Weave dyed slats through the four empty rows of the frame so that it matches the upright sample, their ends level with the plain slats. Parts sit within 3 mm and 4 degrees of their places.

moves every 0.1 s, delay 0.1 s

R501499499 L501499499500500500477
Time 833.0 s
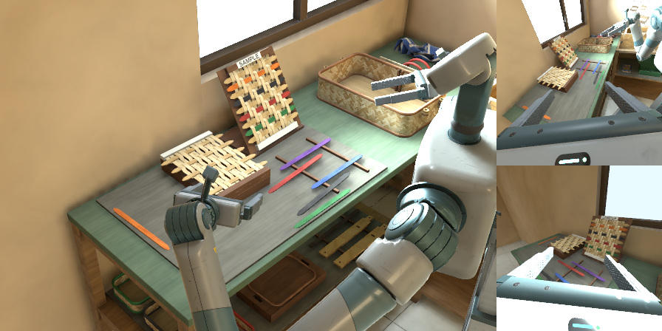C537 R594731647403525506511519598128e686788611 L490717514526545586596500471128e501754413

L500501501500499500500
L497505503499497500466
L491512508498493500500
R501500500 L485521513497489499478
L478530519495484499500
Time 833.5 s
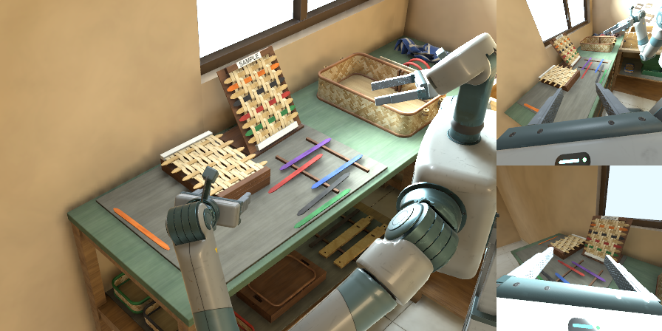C537 R594731646403525506511520597128e686788611 L488719516522546586597500475068e501754412

L473537523494481498478
L469541525493478498500
L468543526493477499496
L467544526493476499500e503516515
L467544526493476499500e501518521
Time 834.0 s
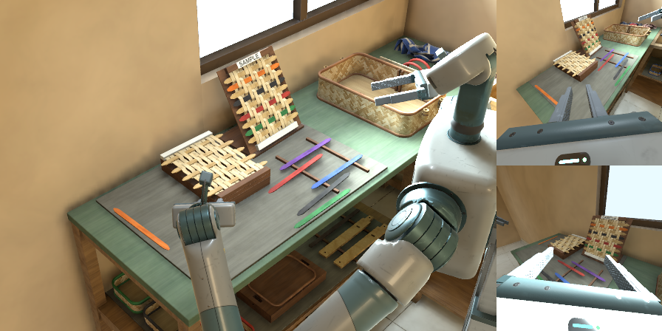C537 R594731647403525506511519597128e686788611 L477735525500553585600496502034e503758414

L467543526493476499500e500519525
L468543525493476499500e499519529
L468543525493476499500
L468543525493476498500
L468543524493475498500
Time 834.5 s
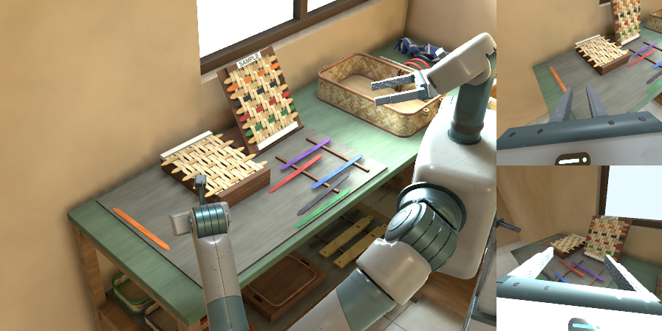C537 R594731647403525506511520597128e686788611 L463753536476561575594495534034e504765423

L468544524493475499500
L468544523493476499500
L470543523493477499500
L473540520494480499500
L477536518495484499500
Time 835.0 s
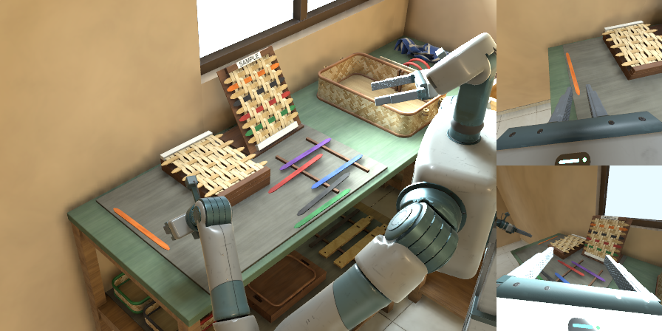C537 R594731647403525506511520597128e686788611 L450770545456569558578498562034e504773439

L482529513496489500500
L488520509
L494511504499496500500
L498505502
L499502500500499500500
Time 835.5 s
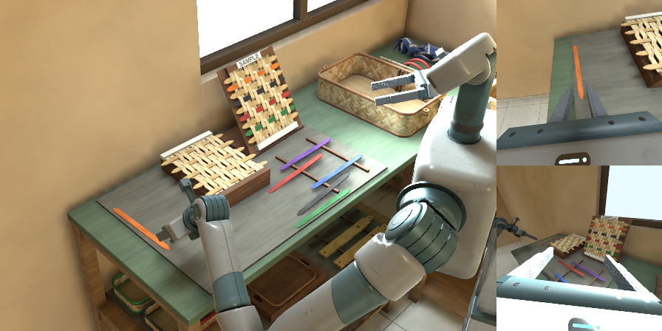C537 R594731647403525505511520597128e686788611 L445780550450571549570500572034e505776449

hold
hold
L501499499
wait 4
L501498498
hold
hold
hold
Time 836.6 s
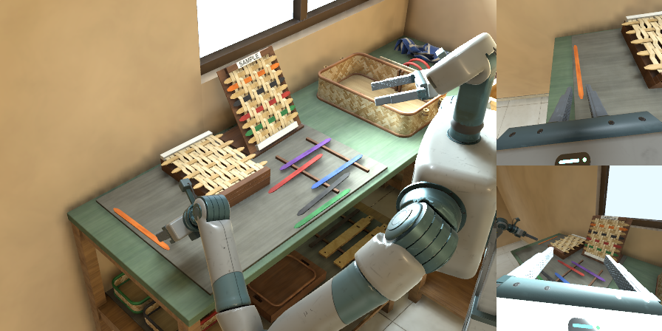C537 R594731647403525505511520597128e686788611 L445780550450571549570500572034e505777450

L500499499
L499501500
L498504501
L496509504
L494515506
L492519508
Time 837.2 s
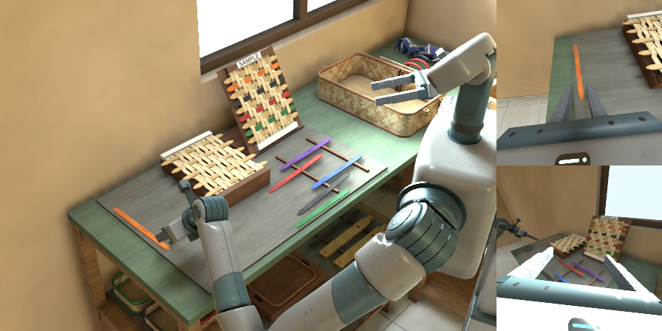C537 R594731647403525505511520597128e686788611 L444782551450571549570500572034e505777450

L491522509
L491521509
L492519508
L494515506
L496511504
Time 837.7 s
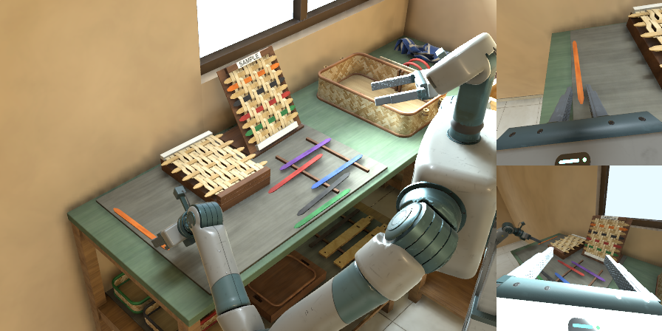C537 R594731647403525506511520597128e686788611 L440790555450571549570500572034e507779452

L497507502
hold
hold
L500500499
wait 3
L500500499500500500491
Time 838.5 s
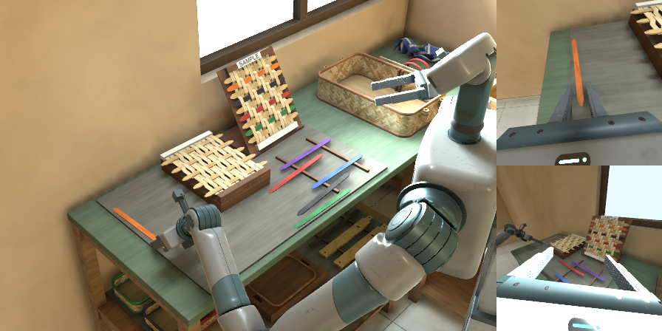C537 R594731647403525505511520597128e686788611 L439793556450571549570500572034e507780453

hold
hold
L500499499
L500499499500500500475
hold
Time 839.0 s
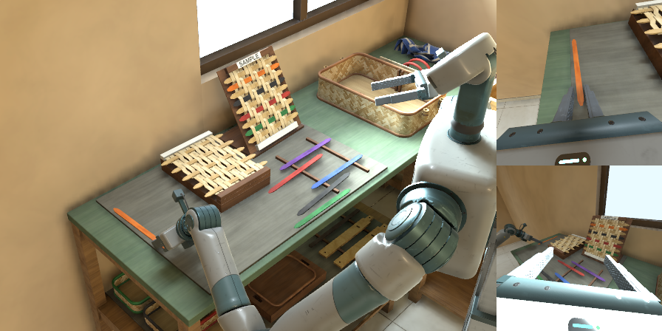C537 R594731647403525505511520597128e686788611 L439793556450571549570500572025e507780453

hold
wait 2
L501496499
L501491499
L501483499
L501475499
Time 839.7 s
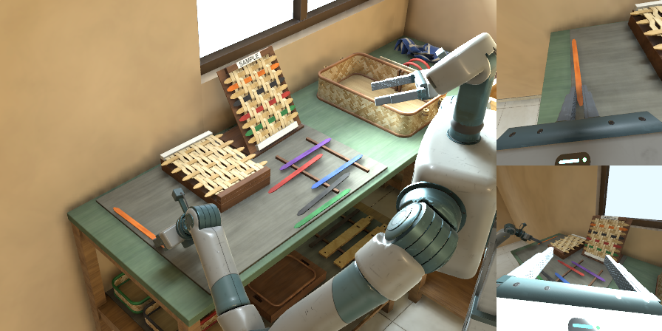C537 R594731647403525505511520597128e686788611 L439792556450571549570500572015e507779453

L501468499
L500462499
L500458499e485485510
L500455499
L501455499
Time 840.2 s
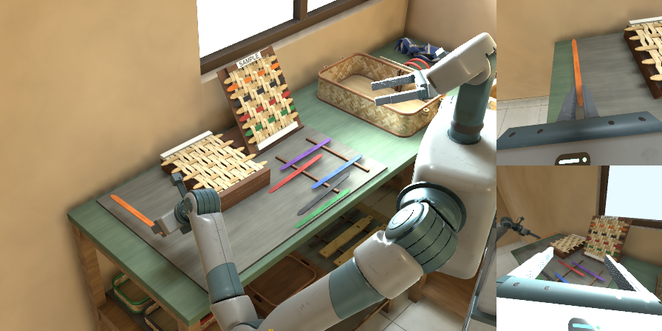C537 R594731647403525505511520597128e686788611 L439778556449571549570500572015e502775455

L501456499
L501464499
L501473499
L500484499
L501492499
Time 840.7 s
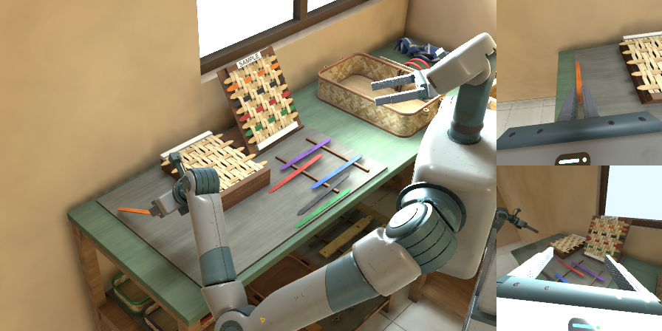C537 R594731647403525505511520597128e686788611 L439764556450571549570500572000e496768459

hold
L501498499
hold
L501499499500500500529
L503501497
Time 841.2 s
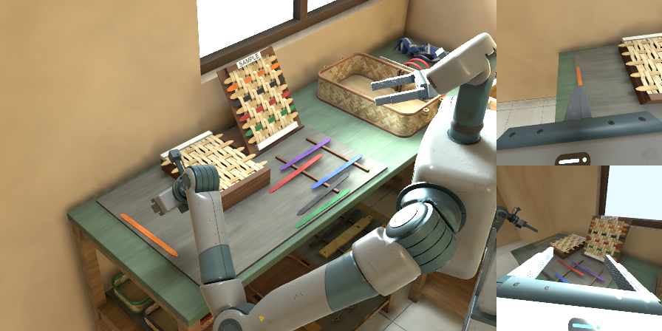C537 R594731647403525505511520597128e686788611 L439763556450571549570500572000e496767460

L505504494500500500522
L512511487
L519518480
L525525473
L528530469
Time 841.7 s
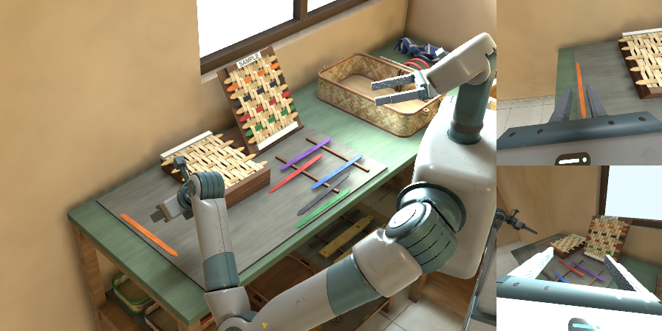C537 R594731647403525505511520597128e686788611 L443767552450571549570500572034e498769456

L526532472500500499500
L521531478
L513524487
L506517494
L501510498
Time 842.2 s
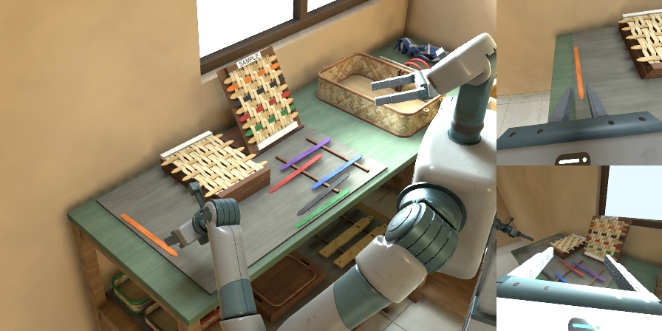C537 R594731647403525505511520597128e686788611 L451778543450572549570500572034e506777444

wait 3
L501499499
hold
hold
L500501500
L498504502
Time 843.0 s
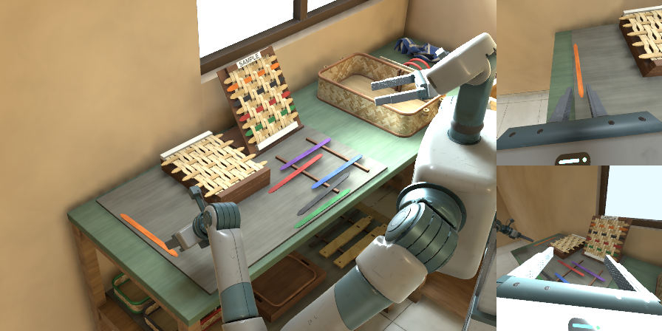C537 R594731647403525505511520597128e686788611 L451781543450572549570500572034e508778443

L495509505
L493514508
L491518510
L490521511
L490520511
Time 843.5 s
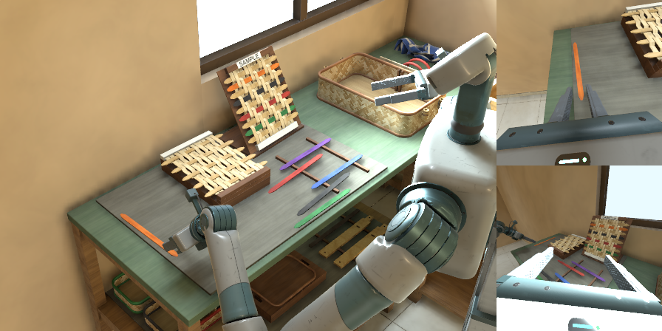C537 R594731647403525506511520597128e686788611 L449786546450572549570500572034e508779444

L492518509500500501500
L494515506
L496511504
L498508502500500500500
L498505501
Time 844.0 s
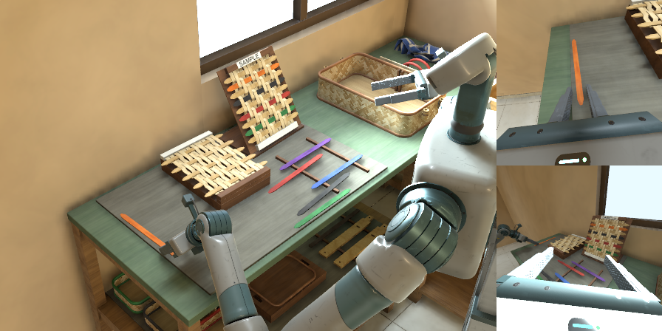C537 R594731647403525505511520597128e686788611 L446792549450572548570500572034e510781447

hold
L500500500
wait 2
L500500500500500500491
L500499499500500500466
hold
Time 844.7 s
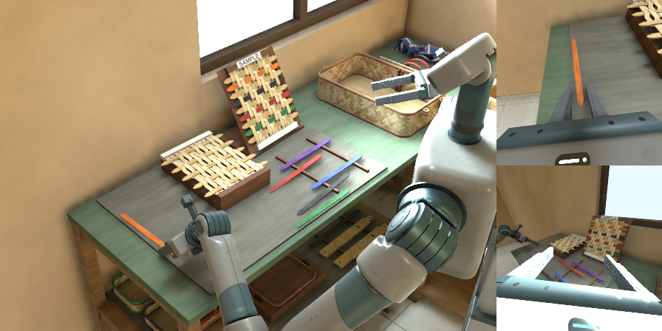C537 R594731647403525505511520597128e686788611 L445793550450572548570500572020e510781447

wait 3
L501496499
L501491499
L501483499
L501475499
L501468499
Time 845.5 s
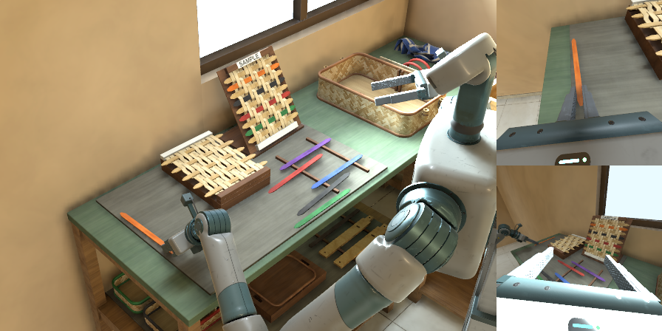C537 R594731647403525505511520597128e686788611 L445791550450572548570500572015e509781447

L501462499
L501458499
L500455499
L500454499e482482514
L501456499
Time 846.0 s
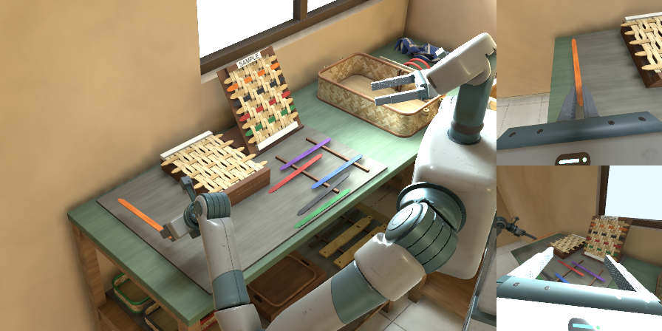C537 R594731647403525505511520597128e686788611 L445777549450572548570500572015e503775450

L501464499
L501473499
L500484499
hold
hold
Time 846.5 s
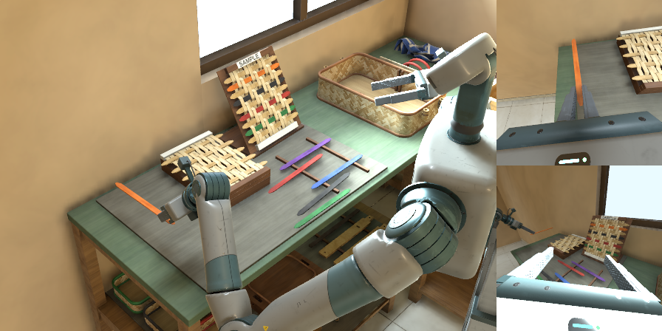C537 R594731647403525505511520597128e686788611 L445764550450572548570500572015e498769454

hold
hold
L501499499 B500501499
B499506495
B497512488
B496519482
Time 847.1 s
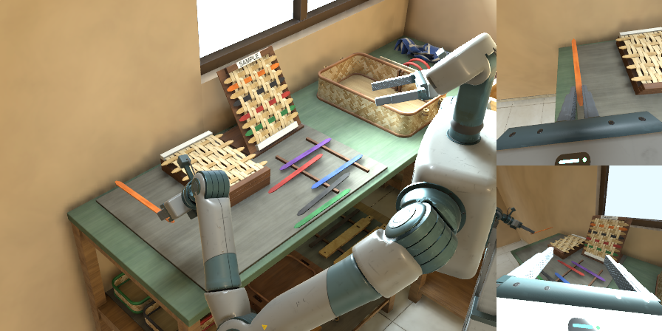C537 R594731647403525506511520597128e686788610 L445763550450572548570500571015e497769454

B495525476
B493531471
B492537465
B492543460
B491548454
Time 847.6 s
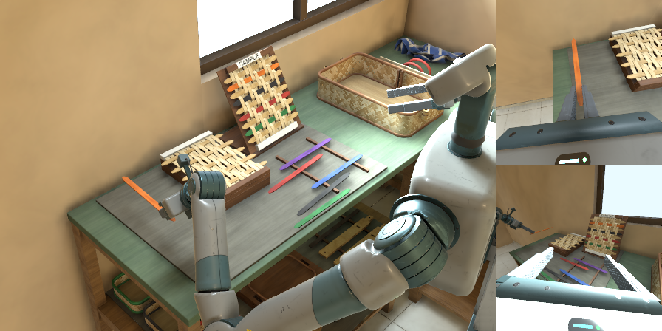C537 R604731634404525515520520596128e692788589 L446763553455572553577500564015e488769452

B490552450
B489556446
B489561443
B489564439
B489567436
